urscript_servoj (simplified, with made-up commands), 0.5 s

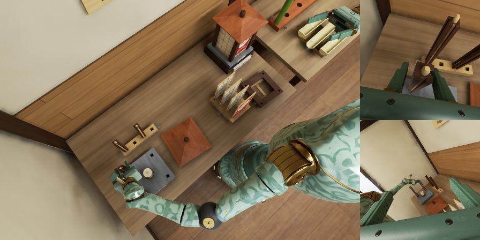R joints 46 52 -18 123 -75 61 -26, 393 -124 568, 15 99 -7, 92 -17 -35, 110. L joints -23 59 37 58 -95 53 -66, 323 772 193, 73 15 -67, 20 -98 0, 44. Torso joints 447. Base. Camera 132 575 1215, 26 -13 -96, -44 -90 1
right: servoj([0.7999, 0.9072, -0.3096, 2.1457, -1.3053, 1.0712, -0.4517])
right: rq_move(0)
left: servoj([-0.4080, 1.0327, 0.6509, 1.0170, -1.6568, 0.9282, -1.1492])
left: rq_move(154)
set_torso([0.447])
set_base([0.000, 0.000, 0.0000])

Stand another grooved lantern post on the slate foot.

left: servoj([-0.5111, 1.0495, 0.7413, 1.0933, -1.6708, 0.9472, -1.0858])
set_base([0.000, 0.000, 0.0001])
